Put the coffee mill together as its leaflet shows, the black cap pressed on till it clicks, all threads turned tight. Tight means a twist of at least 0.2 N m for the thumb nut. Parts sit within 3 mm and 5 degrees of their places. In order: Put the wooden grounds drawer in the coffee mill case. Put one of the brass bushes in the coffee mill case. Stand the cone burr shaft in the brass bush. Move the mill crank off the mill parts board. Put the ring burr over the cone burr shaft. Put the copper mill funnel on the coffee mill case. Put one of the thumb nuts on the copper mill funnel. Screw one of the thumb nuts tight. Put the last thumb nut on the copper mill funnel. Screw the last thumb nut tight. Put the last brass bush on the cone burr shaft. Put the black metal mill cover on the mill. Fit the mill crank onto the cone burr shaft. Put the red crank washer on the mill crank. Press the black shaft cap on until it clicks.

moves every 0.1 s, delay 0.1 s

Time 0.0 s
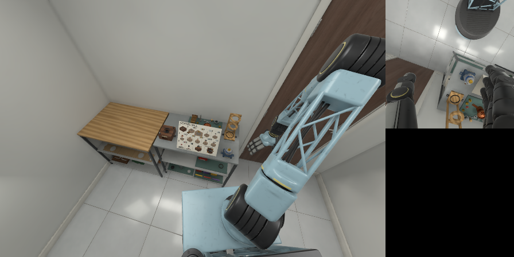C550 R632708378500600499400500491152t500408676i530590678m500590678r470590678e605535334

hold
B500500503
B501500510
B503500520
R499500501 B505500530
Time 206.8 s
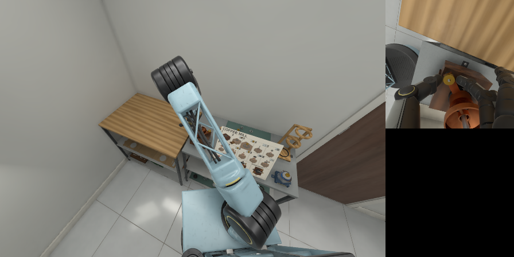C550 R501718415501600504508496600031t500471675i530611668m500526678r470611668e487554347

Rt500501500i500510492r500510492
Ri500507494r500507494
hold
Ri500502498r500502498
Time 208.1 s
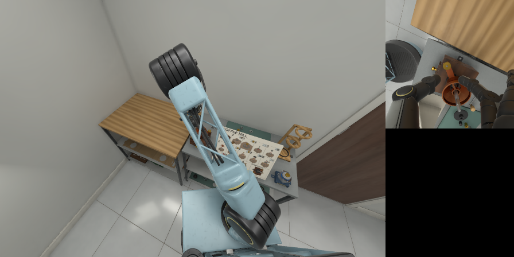C550 R504699417500600505501495600040t500467675i530624657m500531678r470624657e491543339

R539474521499491500500e526490508
R544485524500490500500e528496516
R546493525500491500500e528502520
R547498525500493500500e527506522
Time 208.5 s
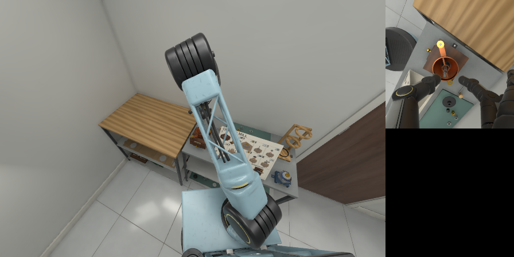C550 R521689426500600504487496599040t500467675i530624657m500531678r470625657e501538341

R548500524500494500500
R549500523500494500500
R550500521500493500500
R550500519501493500500
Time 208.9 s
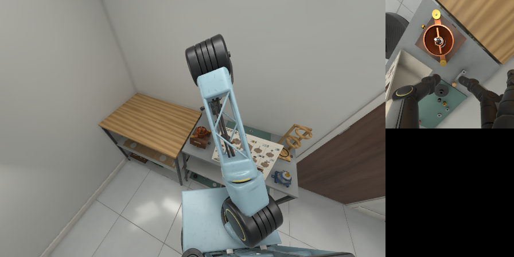C550 R542688437499600504477496597040t500467675i530624657m500531678r470625657e514541351

R551500516501493500500e529507516
R552499513501494500500
R552499511500494500500
R553500509500493500500
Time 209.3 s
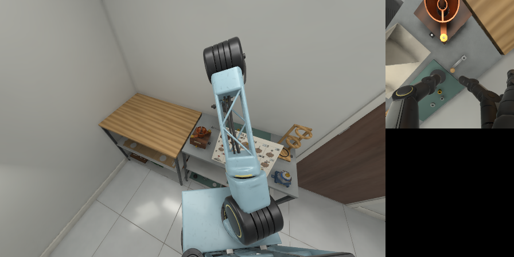C550 R564688443499600504467496594040t500467675i530624657m500531678r470625657e527544359

R553501507501493500500
R553502505501493499500e531508510
R552506504500492499500e531511511
R551512503500492500500e534514512
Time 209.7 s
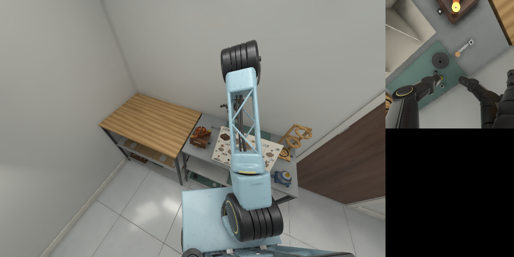C550 R586689447499600504457496590040t500467675i530624657m500531678r470625657e541547364

R548521503501491500500e535518514
R543529503501491500500e533522515
R533539502501492500500
R526545502501492500500
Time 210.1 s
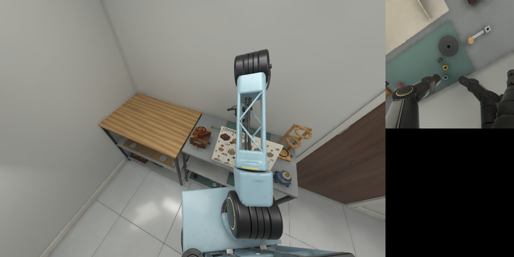C550 R606699448498600503445496583040t500467675i530624657m500531678r470625657e556555370

R516547501501493499500
R509545500501494499500
R502537500501495500500
R500528500500497500500e504518508
